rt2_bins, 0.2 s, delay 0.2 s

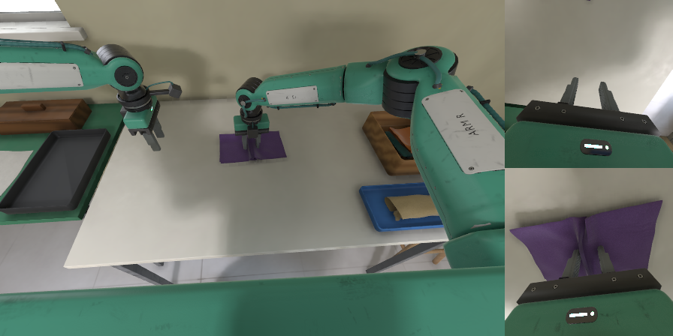R 653 -25 14, 0 0 -100, 8 -100 -1, 34. L 560 243 145, 1 -1 -100, -100 -1 -1, 41. Head -3 53. Camera 128 -2 572, 60 -3 -80, -5 -100 0

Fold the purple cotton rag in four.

0 128 128 128 128 128 128 208 128 128 128 128 128 128 159 128 128
